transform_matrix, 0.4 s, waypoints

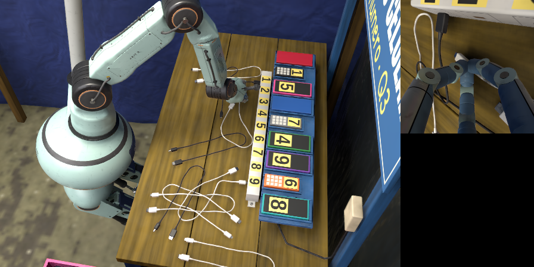R 485 145 20, 47 53 -71, -47 -52 -71, 0, tips 0 -6 148, 6 4 148, -7 3 148. Base. Camera 164 -978 1232, 8 61 -78, 99 -15 -1
matrix: 0.747 -0.473 0.468 0.485 -0.665 -0.523 0.533 0.145 -0.008 -0.709 -0.705 0.020; gripper: 0.000; thumb: 0.000 -0.006 0.148; index: 0.006 0.004 0.148; middle: -0.007 0.003 0.148
base: 0.000 0.000 0.000

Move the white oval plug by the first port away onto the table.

matrix: 0.747 -0.474 0.466 0.481 -0.664 -0.523 0.534 0.145 -0.009 -0.709 -0.705 0.020; gripper: 0.004; thumb: 0.000 0.006 0.141; index: -0.010 -0.005 0.137; middle: 0.011 -0.007 0.136
